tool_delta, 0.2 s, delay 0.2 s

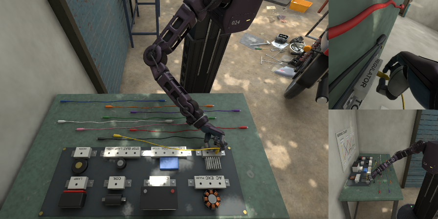R 201 597 206, 2 35 -94, 100 -1 1, 5, tips 13 28 90, 15 54 92, 6 38 53, -9 36 47, -19 35 43. Base. Camera 636, 0 83 56, 100 0 0

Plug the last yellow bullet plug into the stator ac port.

R468471440516502508504t501496501i500501500m500499509r500499506l500499504 B500500500
